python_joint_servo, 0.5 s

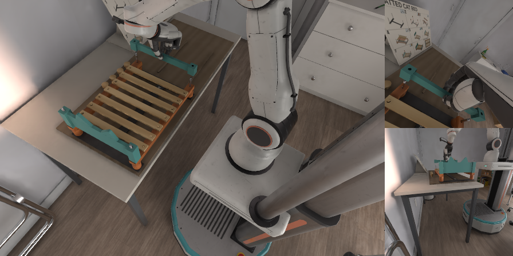R joints 5 18 113 -71 64 99, 578 -190 968, 2 -8 -100, 8 -99 8, 6, tips 21 53 176, 34 80 178, 9 80 178, -14 61 79, -31 59 72. Torso joints 541. Base. Camera 81 421 1617, 24 -48 -84, -83 -55 8
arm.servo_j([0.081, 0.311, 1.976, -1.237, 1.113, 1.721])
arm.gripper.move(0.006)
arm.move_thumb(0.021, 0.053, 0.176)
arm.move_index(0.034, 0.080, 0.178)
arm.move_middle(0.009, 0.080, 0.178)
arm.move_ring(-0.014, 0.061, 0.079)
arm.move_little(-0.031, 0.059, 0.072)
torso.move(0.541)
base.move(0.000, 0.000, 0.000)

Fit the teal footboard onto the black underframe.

arm.servo_j([0.069, 0.322, 1.978, -1.225, 1.110, 1.729])
arm.gripper.move(0.000)
arm.move_thumb(0.025, 0.087, 0.162)
arm.move_index(0.030, 0.063, 0.171)
arm.move_middle(0.008, 0.065, 0.170)
arm.move_little(-0.030, 0.059, 0.072)
